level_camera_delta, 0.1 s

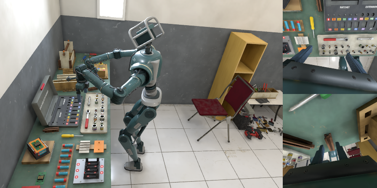R -309 1091 1804, 49 87 -7, 15 0 99, 37. L -312 870 1205, 0 100 1, 12 -1 99, 110. Base. Camera 1143, 6 56 83, 99 -11 0

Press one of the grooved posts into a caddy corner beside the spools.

R501507500500499500500 L500500500 B500500500
